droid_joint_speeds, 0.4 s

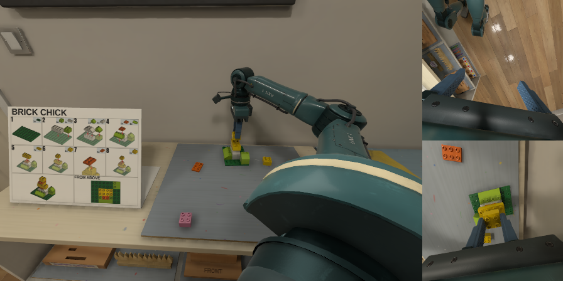R joints 66 85 -53 85 -93 103 -45, 387 -563 124, 0 0 -100, 69 -73 0, 31. L joints 2 117 31 124 -49 99 -136, 282 306 276, 0 0 -100, 0 100 0, 110. Torso joints 257. Base. Head -49 32. Camera 88 -67 447, 56 -64 -53, -75 -66 0

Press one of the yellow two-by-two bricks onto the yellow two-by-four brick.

[-0.03, 0.01, -0.02, 0.01, 0.01, -0.05, 0.00, 1.00, 0.00, 0.00, 0.00, 0.00, 0.00, 0.00, 0.00, 0.00, 0.000, 0.000, 0.000, 0.000, 0.00, 0.00]
